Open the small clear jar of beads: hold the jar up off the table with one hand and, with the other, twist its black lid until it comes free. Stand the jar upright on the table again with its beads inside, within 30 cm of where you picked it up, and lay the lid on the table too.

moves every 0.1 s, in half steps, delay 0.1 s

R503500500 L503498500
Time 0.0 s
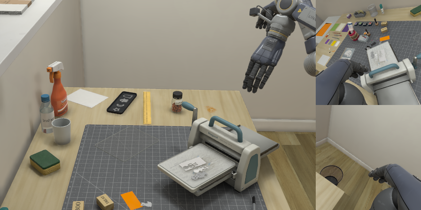C527 R612625677485599499487500599096t515488623i521606624m504606625r487607622l472604602e651633610 L579627554497598519560487579096t515512623i521394624m504394625r487393622l472396602e635583498

R503504500 L503504500
R503518500e500518500 L503518500e498520501
R503534500e500536500 L503534500e498536501
R501544502e501544502 L501544502e498544501
R501544502e503544500 L501544502e497544502
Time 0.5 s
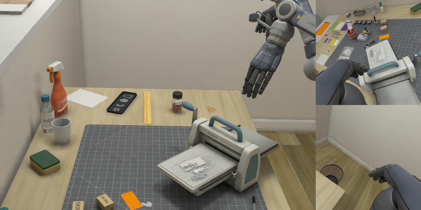C527 R612631676485599499487499599096t515488623i521606624m504606625r487607622l472604602e651638610 L579633554497598519560487579096t515512623i521394624m504394625r487393622l472396602e635587498

R503540500e500540500 L503538500e498542501
R503530500e496532501 L503528500e500536503
Re494518502 L503512500e500520503
hold
hold
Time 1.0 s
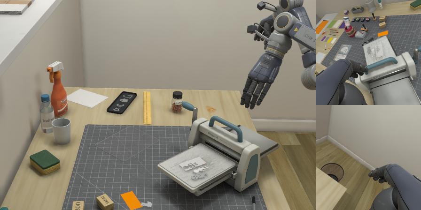C527 R611638676485599499487499599096t515488623i521606624m504606625r487607622l472604602e651647610 L579641554497598519560487579096t515512623i521394624m504394625r487393622l472396602e635597498

hold
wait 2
Lr500501500
Li501500500m501500500r500518501l500505503
R503500500 Li502500500r501548490l503533506
Li502500500m502500500r502562461l507560489
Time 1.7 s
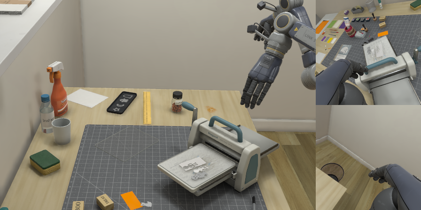C527 R612638677485599499487499599096t515488623i521606624m504606625r487607622l472604602e651647610 L579641554497598519560487579096t515512623i521394624m504394625r487399622l472397603e635597498

Lr502542450l507556460
Lr501516463l502528455
Lr501502482l501505473
hold
R501500502t500503501i500497501m500497500r500497500l500498501 L504498502t500497501i500506501m500503500r500500495l501499495
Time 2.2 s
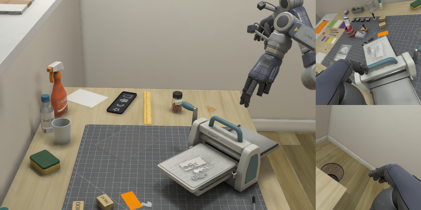C527 R612638676485599499487500599096t515488623i521606624m504606625r487607622l472604602e651647610 L579641554497598519560487579096t515512623i523394624m506394625r490460571l478462564e635597498

R492506499498498504500t500511501i500489501m500488500r500488500l500491504e504496488 L507500510498504501500t500489501i500515501m500512500
R479514495497496510500t500508502i500496501m500498500r500494500l500496502e509492474 L508504519498506501500t500489501i501514501m500512500
R464526491496496518500t500502500i500499500m500499500r500499500l500502499e515504477 L514506530497510500500t500488500i501511500m500512500
R450536489493494522500t500502500i500498500m500499500r500497500l500499501 L519510541497516500500t500489500i500504500m500512500
R438546485492490527500t500517501i500490501m500493500l500496502 L523512553494520499500t500495500i500504500m500505500
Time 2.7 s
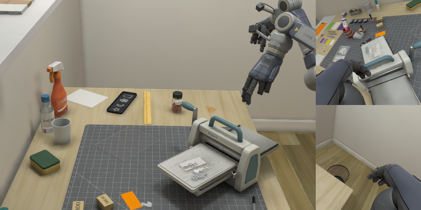C527 R606642675478597496485501599090t515496625i521600626m504601625r487599622l472600604e653647606 L581642558498598517564488576077t515500624i524411626m506407625r490460566l479461559e634597500

R428552482490490531500t500501500i500499500m500498500r500499500l500502499 L527514562493524500500t500494500i500504500m500505500
R425554480490490534500t500503500i500499500m500499500r500499500l500498501e526544506 L529516568493526500500t500492500i500504500r500500499e483502539
R423554481490488534500t501515499i500492500m500495500 L530518570494528502500t500498500i500501500r501500500e483500542
R423554481490488534500t500499500i500501500m500499500 L531516571494528502500t500493500i500504500m500504500e482502544
R422554479488490535500t500509500i500495500m500495500 L531516571494526502500t500502500i500499500m500501500r500500501e484502546
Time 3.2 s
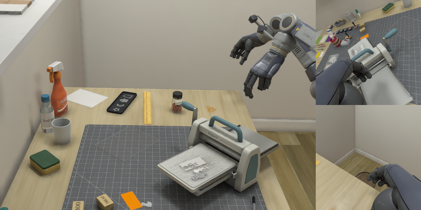C527 R585656669453587484474504596072t515507625i521592626m504596625r488596622l472597606e660657606 L587646575501599512580492560059t515489624i524416626m506415625r490460566l479461559e629598510

R422556479490490534500t499488499i500504499m500501500 L531518571494528502500i500499500m500499500
R423556481490490534500t500491499 L530518570494528502500
R423558481490490534500 L531518568494526502500
R422560479490488534500 L530516567494526502500e491502553
R426560479490488534500 L526514560497524502500
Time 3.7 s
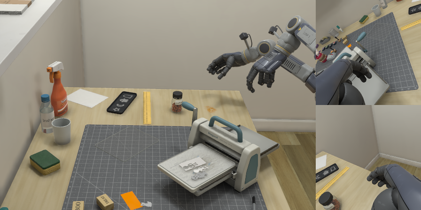C527 R562671663431565469463504593079t515500625i521594625m504594625r488595622l472596607e666666610 L595651594502600505593497537060t515490624i524416626m506415625r490460566l479461559e625600524

R436558482490490531500 L523512553497520502500
R448554483494492526500 L521512544497518502500
R462548485495494521500 L517508534497514502500
R475536489494496516500 L513506525498510501500
R485524493496498512500 L510504517500508500500
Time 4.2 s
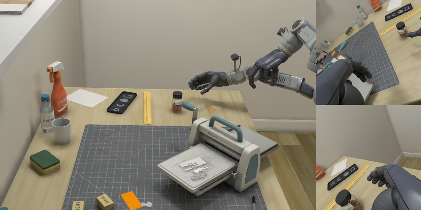C527 R544686657420542457454501589080t515499625i521594625m504595625r488595622l472596607e668672620 L601655608500600500598500519060t515491624i524416626m506415625r490460566l479461559e624601535

R495512496 L506502508
hold
hold
hold
hold
L503498498
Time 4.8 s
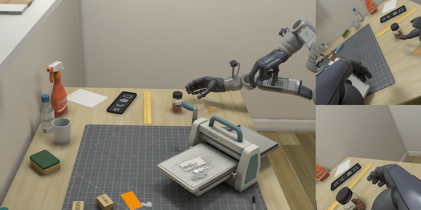C527 R542689656418537456453500588080t515499625i521594625m504595625r488595622l472596607e668674623 L602656611500600500599500516060t515491624i524416626m506415625r490460566l479461559e624601536

R503496498 L503496498
hold
hold
hold
R492502496i500499500r500497500l501497501
R479508491t500509501i500495501m500497500
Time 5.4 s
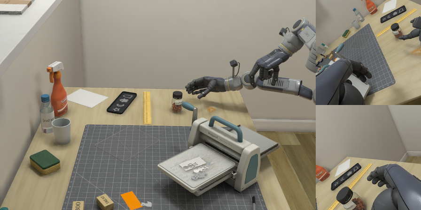C527 R542689656418537456453500588080t515499625i521594625m504595625r488595622l472596607e668674623 L602656610500600500599500516060t515491624i524416626m506415625r490460566l479461559e624601536

R468514486t500502500i500498500
R461516483t500508500i500495500r500499500
R464514484t501520499i500489500m500494500
R471510486t500501500i500499500m500498500
R477508489t500492499i500505500m500501500
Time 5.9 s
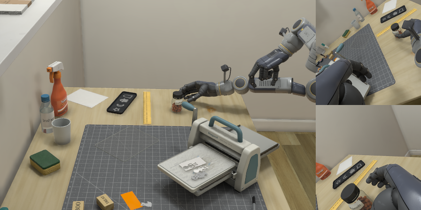C527 R532693652418537456453500588056t516515625i521584626m504589625r488592622l473593608e661669625 L602656610500600500599500516060t515491624i524416626m506415625r490460566l479461559e624601536

R481506491
R483506490
R484506492t500504500i500497500m500496500r500496500l500493502
R484506492m500495500r500495500
R488506494t500506500m500495500r500495500
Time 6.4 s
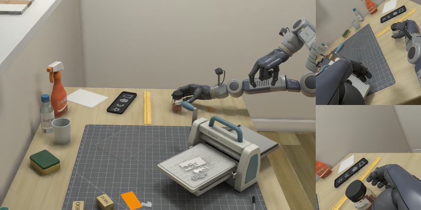C527 R527696649418537456453500588068t515506624i521589626m504589625r488590622l473589609e656664628 L602656610500600500599500516060t515491624i524416626m506415625r490460566l479461559e624601536

R495500496i500497500m500496500r500495500
Ri500497500m500497500
Ri500497500
Rt500502500i500501500
Rt500508500i500498500m500498500
Rt499500500m500499500
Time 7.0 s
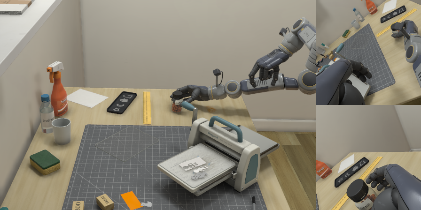C527 R525696648418537456453500588058t515511624i521585626m504584626r488584622l473586610e654662630 L602656610500600500599500516060t515491624i524416626m506415625r490460566l479461559e624601536

Rt500504500i500497500m500495500r500495500l500496500
R502498499t500504500i500496500m500495500
Rt500504500i500496500m500495500r500495500
Rt500504500i500496500m500495500r500495500l500497500
Rt500503500i500494500m500495500r500495500
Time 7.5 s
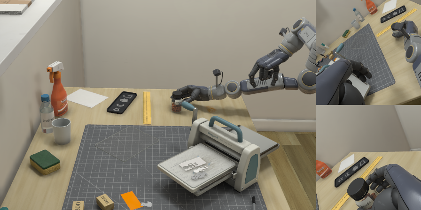C527 R525697648418537456453500588047t515517624i521580626m504577626r488579622l473582610e653661630 L602656610500600500599500516060t515491624i524416626m506415625r490460566l479461559e624601536

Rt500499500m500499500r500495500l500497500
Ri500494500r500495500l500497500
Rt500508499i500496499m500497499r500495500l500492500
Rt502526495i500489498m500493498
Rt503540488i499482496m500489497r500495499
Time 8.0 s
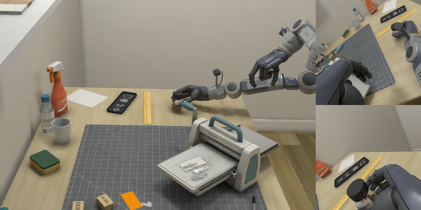C527 R525696648418537456453500588043t515516624i521575626m504575625r488572622l473574610e653661630 L602656610500600500599500516060t515491624i524416626m506415625r490460566l479461559e624601536

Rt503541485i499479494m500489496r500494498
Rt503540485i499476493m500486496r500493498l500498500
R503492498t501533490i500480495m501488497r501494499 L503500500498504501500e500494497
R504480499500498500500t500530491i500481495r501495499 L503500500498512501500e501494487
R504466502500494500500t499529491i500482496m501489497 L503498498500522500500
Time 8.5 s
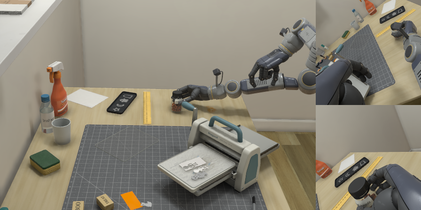C527 R525696648418537456452500588040t517520625i521575626m504574625r487571622l473570610e653661630 L602656611500600500599500513060t515491624i524416626m506415625r490460566l479461559e624601536

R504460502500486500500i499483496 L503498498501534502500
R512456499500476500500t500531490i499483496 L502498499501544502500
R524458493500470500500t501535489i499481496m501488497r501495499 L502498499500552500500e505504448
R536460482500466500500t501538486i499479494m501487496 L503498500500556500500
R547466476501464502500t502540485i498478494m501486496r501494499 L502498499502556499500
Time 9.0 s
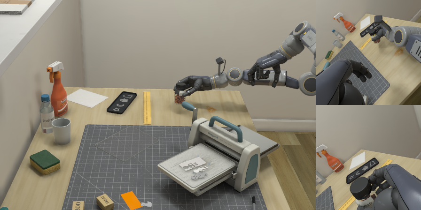C527 R529685647429538441436500577039t516520624i522574625m504574625r488571622l473570610e657667637 L602656610500600499596500474060t515491624i524416626m506415625r490460566l479461559e624601526

R550476474501464502500 L502500499502558499500
R553484475501464502500 L502500499500558500500e508524455
R553488477501464502500 L502498499500558500500
R553492477500464500500 L502498499500558500500
R551494476500464500500 L502500499501558502500e505530479
